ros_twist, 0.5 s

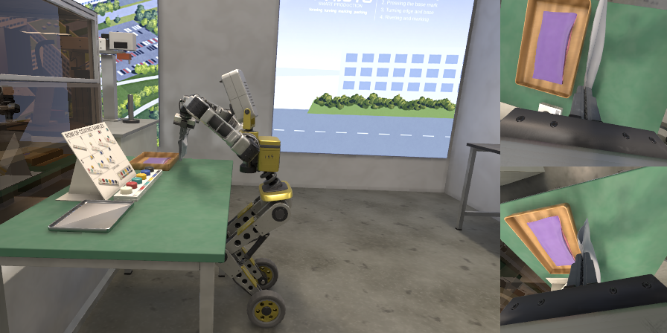R 405 -276 181, 18 30 -94, -98 -1 -19, 2. L 401 -69 181, 20 -30 -93, -98 -2 -21, 2. Base. Camera 101 1837 460, -4 -97 -22, -100 3 5

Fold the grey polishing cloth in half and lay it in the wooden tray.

right_twist: {linear: {x: 0.094, y: -0.001, z: 0.001}, angular: {x: -0.01, y: -0.19, z: 0.00}}
right_gripper: {position: 0.003}
left_twist: {linear: {x: 0.096, y: 0.001, z: 0.002}, angular: {x: 0.00, y: -0.18, z: 0.00}}
left_gripper: {position: 0.004}
cmd_vel: {linear: {x: 0.000, y: 0.000}, angular: {z: 0.000}}
